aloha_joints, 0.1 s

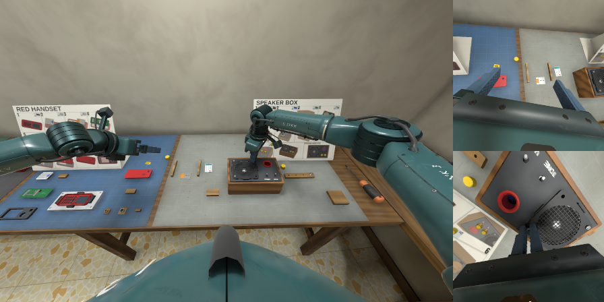R joints 83 19 -99 64 -90 77 168, 566 -116 102, -1 1 -100, -84 54 1, 8. L joints 84 77 -93 120 -123 45 42, 509 297 217, 68 -19 -71, -25 -97 3, 110. Torso joints 440. Base. Head 0 43. Camera 112 0 571, 73 0 -68, 0 -100 0
[1.464, 1.344, -1.617, 2.095, -2.141, 0.794, 0.739, 1.00, 1.452, 0.336, -1.720, 1.115, -1.576, 1.348, 2.926, 0.07, 0.440, 0.000, 0.000, 0.000, 0.001, 0.751]

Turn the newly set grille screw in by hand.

[1.464, 1.344, -1.617, 2.095, -2.141, 0.794, 0.739, 1.00, 1.455, 0.337, -1.719, 1.118, -1.575, 1.351, 2.927, 0.16, 0.440, 0.000, 0.000, 0.000, 0.001, 0.751]
